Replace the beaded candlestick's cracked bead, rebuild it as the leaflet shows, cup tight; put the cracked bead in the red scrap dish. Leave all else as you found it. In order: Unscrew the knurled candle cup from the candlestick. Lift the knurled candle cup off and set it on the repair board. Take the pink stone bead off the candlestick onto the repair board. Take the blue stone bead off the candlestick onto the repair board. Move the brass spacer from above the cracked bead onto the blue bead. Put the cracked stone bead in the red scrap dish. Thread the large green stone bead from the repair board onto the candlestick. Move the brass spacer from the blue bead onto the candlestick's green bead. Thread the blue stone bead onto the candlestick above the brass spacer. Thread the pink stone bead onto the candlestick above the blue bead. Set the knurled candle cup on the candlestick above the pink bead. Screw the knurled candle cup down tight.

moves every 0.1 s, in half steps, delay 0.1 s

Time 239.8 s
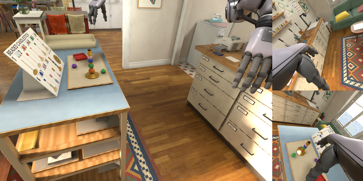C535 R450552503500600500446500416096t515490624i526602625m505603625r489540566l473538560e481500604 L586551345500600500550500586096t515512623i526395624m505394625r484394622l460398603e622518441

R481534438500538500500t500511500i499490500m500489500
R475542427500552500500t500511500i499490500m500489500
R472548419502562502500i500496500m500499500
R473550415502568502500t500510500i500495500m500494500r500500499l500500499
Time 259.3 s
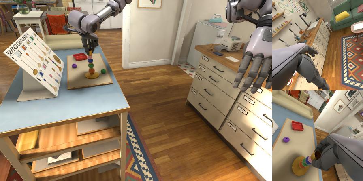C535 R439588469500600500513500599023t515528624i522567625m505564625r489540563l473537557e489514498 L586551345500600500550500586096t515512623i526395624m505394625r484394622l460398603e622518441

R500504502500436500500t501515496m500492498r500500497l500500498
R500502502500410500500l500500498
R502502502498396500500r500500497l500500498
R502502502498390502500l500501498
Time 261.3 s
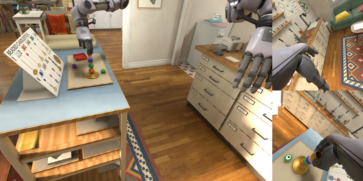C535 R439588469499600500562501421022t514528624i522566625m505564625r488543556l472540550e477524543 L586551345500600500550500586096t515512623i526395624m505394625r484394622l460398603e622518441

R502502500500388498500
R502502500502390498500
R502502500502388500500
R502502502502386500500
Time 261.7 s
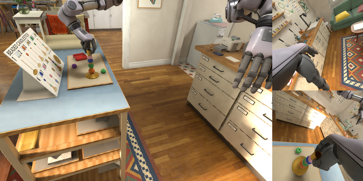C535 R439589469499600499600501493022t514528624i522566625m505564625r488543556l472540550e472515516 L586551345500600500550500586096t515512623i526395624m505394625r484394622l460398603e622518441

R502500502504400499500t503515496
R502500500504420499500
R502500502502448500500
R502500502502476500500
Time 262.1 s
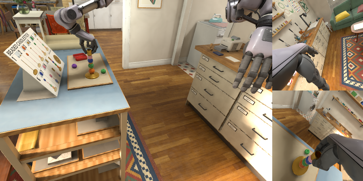C535 R439588469501600499587500549022t515528624i522566625m505564625r488543556l472540550e474507500 L586551345500600500550500586096t515512623i526395624m505394625r484394622l460398603e622518441

hold
hold
hold
Rt500508498i500496499m500497499
R500500502500504500500t500501500i500500501m500499500
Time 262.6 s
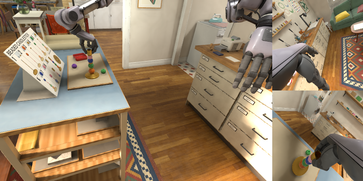C535 R439588469500600500586500552022t515528624i522566625m505564625r488543556l472540550e474506499 L586551345500600500550500586096t515512623i526395624m505394625r484394622l460398603e622518441

R500498502500524500500t500499500i500501500m500501500
R500500502500550500500
R500500502500578500500t501500500i500501500m500501500
R498500502500600500500t501500500i500502500m500501500
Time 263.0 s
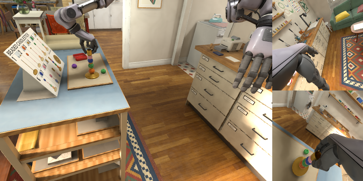C535 R439588469500600500596500527026t515525625i522567625m505565625r488543556l472540550e473509503 L586551345500600500550500586096t515512623i526395624m505394625r484394622l460398603e622518441

R498500502500608500500t501496500i500505500m500506500
R500500502498610498500t500495500m500508500r500498505l500499504
R502500500496610499500r500499505l501497505
R502500500498610498500m500503500r500500506l501498506
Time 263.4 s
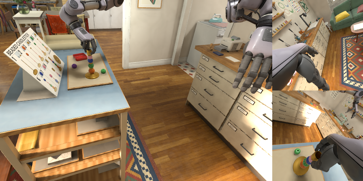C535 R439588470499600501580501441037t515521625i523572625m505573625r488541559l473539554e474522534 L586551345500600500550500586096t515512623i526395624m505394625r484394622l460398603e622517441

R502500500498610498500i500501500r500499506l500499505
R500498500498612500500m500499500l500500504
R502498500496610503500r500499503
R502500498496612503500
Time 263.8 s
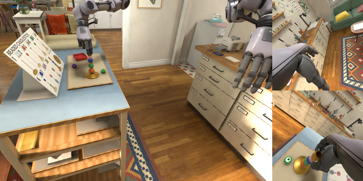C535 R439588470501600501510501401038t515520625i523573625m505573625r489540565l473538559e486527553 L586551345500600500550500586096t515512623i526395624m505394625r484394622l460398603e622517441

R502500498498610502500t500501500r500500501
R500498498498612502500
R502498498498610502500
R502500498500610502500
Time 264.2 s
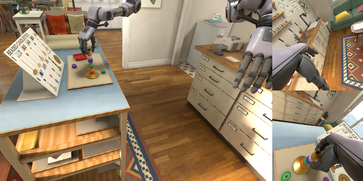C535 R440588470502600500433501426037t515521625i523573625m505573625r489540566l473538559e506532551 L586551345500600500550500586096t515512623i526395624m505394625r484394622l460398603e622518441

R501498496501610504500
R499498496501610504500
R499500496502610502500
R499498496502610502500
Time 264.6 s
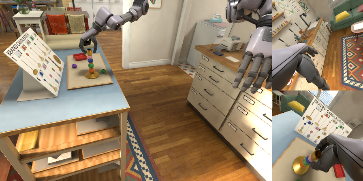C535 R440589470502600499400502498037t515521625i523573625m505573625r489540566l473538559e514532535 L586551345500600500550500586096t515512623i526395624m505394625r484394622l460398603e622518441

R499496496502610502500
R499498496502612502500
R497498496502612502500
R500498498502610500500
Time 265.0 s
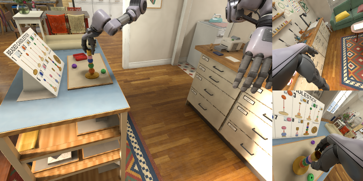C535 R440589469500600499431501573037t515521625i523573625m505573625r489540566l473538559e507527515 L586551345500600500550500586096t515512623i526395624m505394625r484394622l460398603e622518441

R500498500502612498500
R498496498502610498500
R498496498504588497500
R498496500504566497500
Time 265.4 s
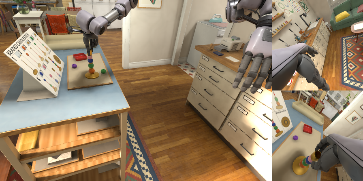C535 R439588469500600499501501600037t515521625i523573625m505573625r489540566l473538559e492516501 L586551345500600500550500586096t515512623i526395624m505394625r484394622l460398603e622518441

R500498500502536500500
R500498500
hold
hold
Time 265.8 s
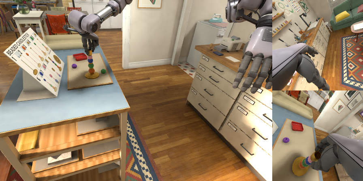C535 R440588469500600500517500599037t515521625i523573625m505573625r489540566l473538559e489514498 L586551345500600500550500586096t515512623i526395624m505394625r484394622l460398603e622518441

Rt500502500i500498500m500498500
Rt500506500i500495500m500495500
hold
Rt500505500i500495500m500495500
Rt499500500i500495500m500495500
Rt500504499i500499500m500499500
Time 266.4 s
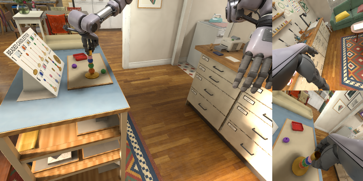C535 R439588469500600500517500599027t515526625i522568625m505567625r489540566l473538559e489513498 L586551345500600500550500586096t515512623i526395624m505394625r484394622l460398603e622518441

Rt501511497i500496499m500498499r500500498l500500498
Rt501514496i500496498m500498498r500500497
R500500502500496500500t501512497i500495498m500497498l500500497
R500502502500476498500t501514496i499493498m500495498r500500497
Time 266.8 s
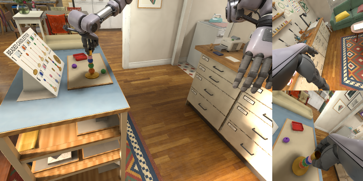C535 R439588469500600500516500599023t515528624i522567625m505565624r489540563l473538557e489514498 L586551345500600500550500586096t515512623i526395624m505394625r484394622l460398603e622518441

R500504502500450498500t501515496i499491498r500500497l500500498
R500504502498422500500t501517495m500494498l500500498
R502502502498402502500i499491498r500500497l500500498
R502502502500390502500l500501498
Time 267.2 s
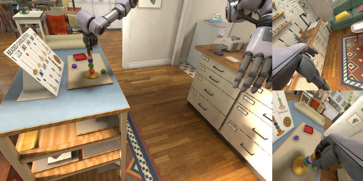C535 R439588469501600499463501593022t515529624i522567625m505565624r489540560l473538555e499522507 L586551345500600500550500586096t515512623i526395624m505394625r484394622l460398603e622517441

R502502502500388502500t502516496r500501497l500501498
R500502502500386500500
R500502502498388500500r500501498l500501498
R500502502498390502500
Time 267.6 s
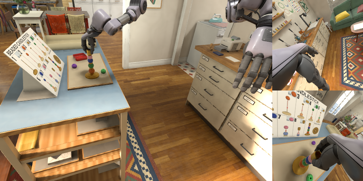C535 R440588469501600500406501535022t515529624i522567625m505565624r488541557l473539552e512530525 L586551345500600500550500586096t515512623i526395624m505394625r484394622l460398603e622517441

R502502502498388502500
R500502502498388500500r500501499l500501499
R500502502498390500500
R502502502498390500500
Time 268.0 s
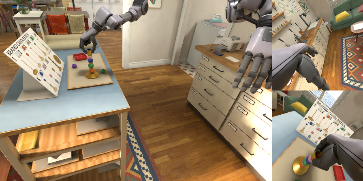C535 R439588470501600501411501455022t516529624i522567625m505565624r488542556l472540551e512533543 L586551345500600500550500586096t515512623i526395624m505394625r484394622l460398603e622517441

R500502502498388498500
R500502500498390498500
R502502500498390498500
R502502500498388498500
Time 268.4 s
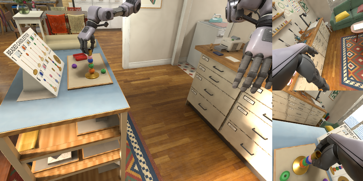C535 R439588470500600501463501407022t516529624i522567625m505565624r488542556l472540551e501531553 L586551345500600500550500586096t515512623i526395624m505394625r484394622l460398603e622518441

R502502500498388498500
R502502502497388496500
R502502502499388496500
R502502500500390498500
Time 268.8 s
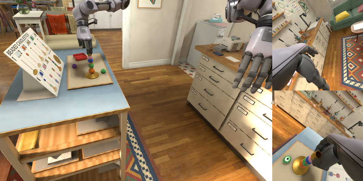C535 R439588470499600500553501415022t515529624i522567625m505565624r488542556l472540551e478524546 L586551345500600500550500586096t515512623i526395624m505394625r484394622l460398603e622518441

R502502500500388498500
R502502500502390498500
R502502500502386498500
R504502501502388500500
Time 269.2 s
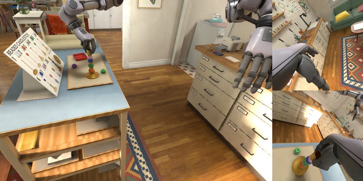C535 R439588469500600499596500473022t515529624i522567625m505565624r488542556l472540551e473519526 L586551345500600500550500586096t515512623i526395624m505394625r484394622l460398603e622518441

R504502501502394500500
R504500501502410500500
R504500501502432500500
R502502502502462500500
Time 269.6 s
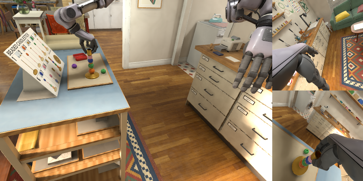C535 R439588469501600499588500547022t516529624i522566625m505565624r488542556l472540551e474508501 L586551345500600500550500586096t515512623i526395624m505394625r484394622l460398603e622518441

R502502502
R502502502502498502500
hold
hold
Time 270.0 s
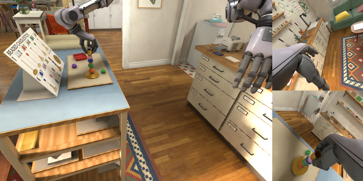C535 R439588469500600499585500552022t516529624i522566625m505565624r488542556l472540551e475507499 L586551345500600500550500586096t515512623i526395624m505394625r484394622l460398603e622518441

R503500504t500512496i499493498m500496499
R503500504500504500500t500504499i500498500m500499500
R500500502500524500500t500499500i500501500m500501500
R500500502500550500500
